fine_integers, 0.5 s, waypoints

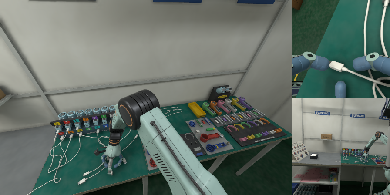R 394 218 16, -44 39 -81, 79 -27 -55, 40, tips 0 -28 132, 24 14 132, -25 13 131. Base. Camera 50 169 731, 71 -38 -59, -47 -88 0
39380,21831,1604,-21066,-14029,2058,3977,0,-2802,13236,2398,1374,13205,-2467,1325,13147,0,0,0

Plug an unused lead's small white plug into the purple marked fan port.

39368,21873,2330,-22320,-14583,964,4092,0,-2793,13236,2413,1375,13197,-2502,1466,13218,2,-1,-1
